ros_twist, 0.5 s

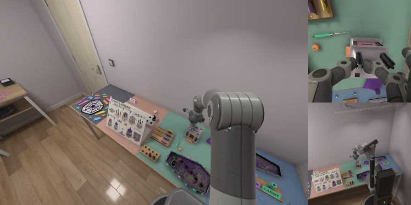R 604 221 159, 7 -1 -100, 98 -16 7, 8, tips 0 -17 175, 30 94 176, 0 15 178, -30 95 176. Base. Head 33 42. Camera 10 203 868, 62 41 -66, 55 -83 0

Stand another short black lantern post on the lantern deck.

twist: {linear: {x: 0.000, y: 0.001, z: 0.002}, angular: {x: 0.00, y: 0.00, z: 0.00}}
gripper: {position: 0.021}
thumb: {thumb_x: 0.000, thumb_y: -0.037, thumb_z: 0.009}
index: {index_x: 0.000, index_y: 0.019, index_z: -0.009}
middle: {middle_x: 0.000, middle_y: 0.051, middle_z: 0.014}
ring: {ring_x: 0.000, ring_y: 0.020, ring_z: -0.010}
cmd_vel: {linear: {x: 0.000, y: 0.000}, angular: {z: 0.000}}
head: {pan: 0.00, tilt: 0.00}
